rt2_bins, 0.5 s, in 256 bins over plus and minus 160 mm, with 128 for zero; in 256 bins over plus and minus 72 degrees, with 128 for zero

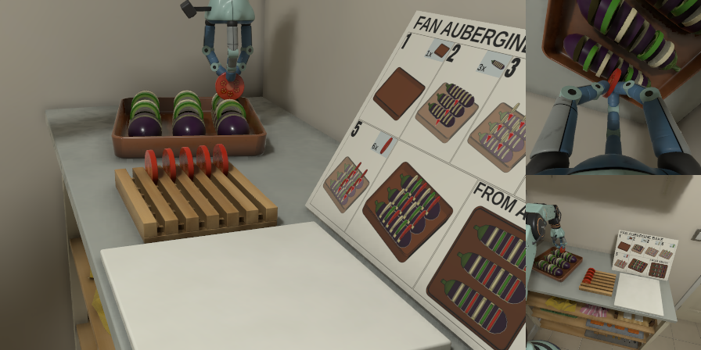R 633 201 117, -1 -6 -100, 19 98 -6, 5, tips 0 -15 146, 8 4 145, -7 4 146. Base. Camera 246 -970 346, 34 88 -33, 93 -36 2

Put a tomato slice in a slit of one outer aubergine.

0 127 129 106 127 128 129 255 128 128 128 125 129 127 130 129 127 128 128 128
